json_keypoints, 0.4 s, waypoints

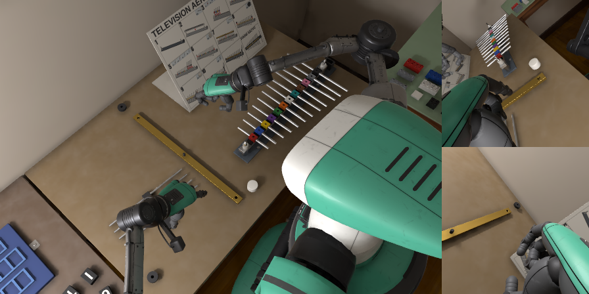R 506 -179 937, 8 3 -100, 95 29 8, 19, tips 17 23 107, 17 70 108, 6 44 74, -10 41 66, -21 39 60. L 393 114 911, -2 -11 -99, 18 98 -11, 71, tips 15 12 123, 15 -106 124, 6 -44 74, -10 -40 66, -22 -39 59. Base. Camera 148 343 1835, 26 -41 -87, -84 -54 0
{"right": {"points": [496.1, -182.1, 1056.5, 487.1, -184.5, 935.3, 524.1, -173.3, 938.5], "thumb": [16.6, 23.2, 106.6], "index": [16.9, 70.5, 107.6], "middle": [6.1, 43.6, 74.1], "ring": [-10.0, 40.6, 66.1], "little": [-21.4, 39.3, 59.7]}, "left": {"points": [394.8, 126.8, 1030.3, 400.8, 158.6, 906.0, 384.7, 69.2, 916.0], "thumb": [15.4, 11.9, 122.8], "index": [15.0, -105.5, 123.7], "middle": [6.3, -43.5, 74.4], "ring": [-9.7, -40.3, 65.8], "little": [-21.5, -38.8, 59.3]}, "base": [0.0, 0.0, 0.000]}

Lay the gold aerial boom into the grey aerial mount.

{"right": {"points": [496.0, -182.8, 1056.3, 487.1, -185.0, 935.1, 524.2, -173.9, 938.4], "thumb": [16.7, 23.7, 106.0], "index": [16.2, 70.4, 107.7], "middle": [6.4, 43.6, 73.6], "ring": [-10.0, 40.6, 65.4], "little": [-21.2, 39.4, 59.8]}, "left": {"points": [394.8, 126.1, 1030.4, 400.9, 158.4, 906.1, 384.7, 68.3, 916.0], "thumb": [15.5, 12.5, 123.3], "index": [14.9, -105.7, 123.7], "middle": [6.1, -43.9, 75.1], "ring": [-9.7, -40.4, 65.5], "little": [-20.9, -38.8, 58.5]}, "base": [-1.0, -0.1, 0.106]}
